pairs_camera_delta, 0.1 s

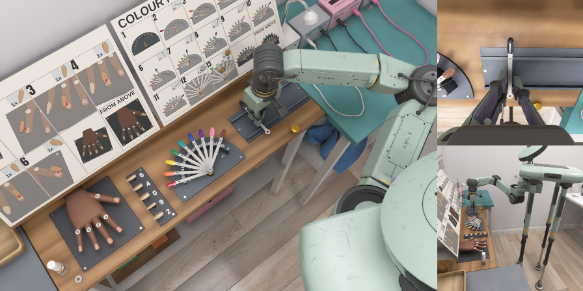R 110 -83 1140, -1 41 91, 79 -56 26, 10. Base. Camera 1048, 1 -41 -91

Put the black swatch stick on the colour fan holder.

position x=+0 y=+1 z=+2 | base forward=+0 left=+0 turn_left=+0.0
